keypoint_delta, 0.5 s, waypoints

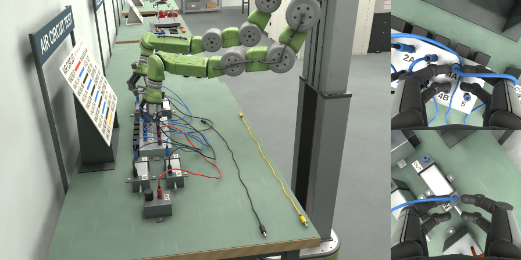R -297 630 1711, -24 90 -37, -88 -4 47, 16, tips 18 -16 131, 18 16 131, -18 17 131, -18 -17 131. L -223 655 1444, -24 96 -13, -47 0 89, 17, tips 19 17 130, 18 -16 130, -18 -15 130, -18 15 130. Base. Camera 709, -2 44 90, 100 4 0

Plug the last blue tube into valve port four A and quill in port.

R508474509495500503503500499t500500499i500501500m500500500r500500500 L513424493508502507503499495t500501500i500498501m500498500r500503500 B500500500
